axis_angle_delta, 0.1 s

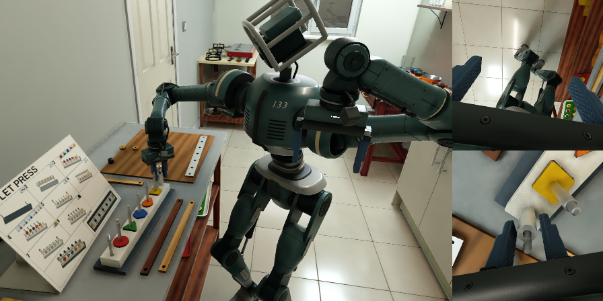R 355 -291 86, 0 0 -100, 100 -6 0, 30. L 336 351 424, 0 0 -100, 50 -86 0, 110. Base. Camera 874 621 740, -61 -64 -47, -74 68 3

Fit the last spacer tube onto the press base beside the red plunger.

right position: 0.0 0.0 0.7; rotation: 0.27 -0.89 -0.38 0.1
left position: 0.0 0.0 0.0
base: 0.0 0.0 0.0
